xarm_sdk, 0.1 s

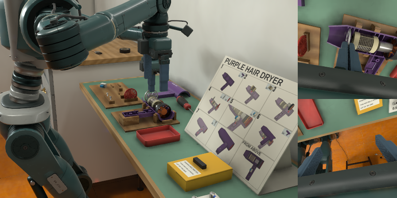R 288 -390 256, 0 0 -100, 0 -100 0, 110. L 431 30 87, 0 0 -100, 3 -100 0, 2. Base. Camera -47 -1270 543, 32 88 -34, 94 -34 0
right.set_servo_cartesian([287.5, -390.1, 256.2, -179.9, -0.2, 0.0])
right.set_gripper_position(850)
left.set_servo_cartesian([430.6, 30.0, 86.8, 179.9, 0.0, 1.9])
left.set_gripper_position(14)
base.move(0.0, 0.0, 0.0)

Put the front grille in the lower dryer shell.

left.set_servo_cartesian([430.7, 31.2, 76.6, 179.9, 0.0, 1.9])
left.set_gripper_position(2)
base.move(-0.1, 0.0, 0.0)
